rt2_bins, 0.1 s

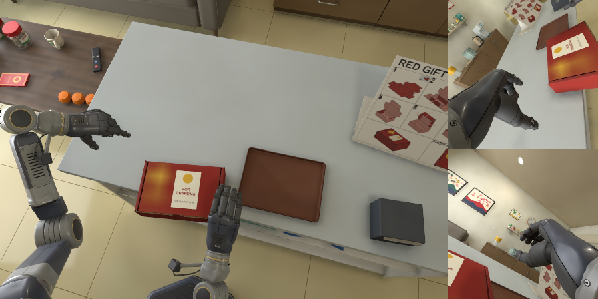R 494 16 171, 89 22 -39, 38 10 92, 24, tips 15 38 124, 21 77 125, 4 78 125, -12 78 121, -27 80 109. L 509 384 171, 10 -10 -99, -68 72 -14, 58, tips 15 2 125, 16 -98 126, 5 -44 91, -11 -41 90, -22 -46 93. Base. Camera 331 -102 952, 34 20 -92, 42 -90 -4

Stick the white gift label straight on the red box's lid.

0 128 128 128 128 128 128 190 128 128 128 128 128 128 128 128 128 128 128 128 128 128 128 128 128 128 128 128 128 64 128 128 128 128 128 128 128 128 127 128 128 127 128 128 125 128 128 128
